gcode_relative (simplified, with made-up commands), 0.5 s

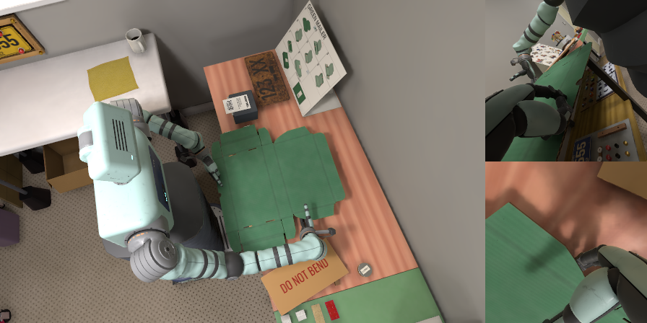R 536 -155 924, 16 98 -14, -2 -14 -99, 81, tips 13 -10 103, 18 89 104, 3 90 105. L 236 118 836, 17 -34 -92, -41 83 -38, 0, tips 28 -65 79, 24 -93 102, 4 -34 54. Base. Camera 278 -418 2202, 6 39 -92, 96 -27 -5

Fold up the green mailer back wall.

T1 G91 G1 X1.1 Y18.6 Z-0.4
T2 M100 (index) -0.1 1.2 0.4
